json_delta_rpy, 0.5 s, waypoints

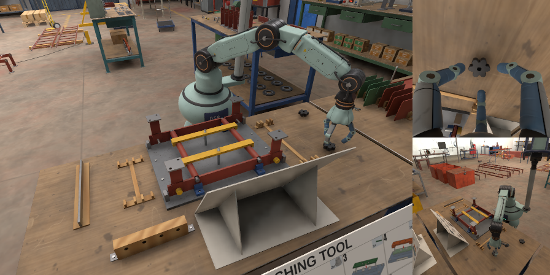R 567 306 64, 0 -1 -100, 98 -18 0, 67, tips 0 -42 147, 36 20 146, -36 21 146. Base. Camera 1143 -460 676, -76 28 -58, 37 93 -4

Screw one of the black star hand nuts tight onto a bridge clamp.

{"arm": {"position": {"x": -3.0, "y": 0.7, "z": -14.2}, "rotation": {"roll": 0.5, "pitch": -0.4, "yaw": 0.0}, "grip": 0.40, "thumb": {"thumb_x": 0.0, "thumb_y": 6.0, "thumb_z": 0.0}, "index": {"index_x": -4.0, "index_y": -2.0, "index_z": 0.0}, "middle": {"middle_x": 4.0, "middle_y": -3.0, "middle_z": 0.0}}}
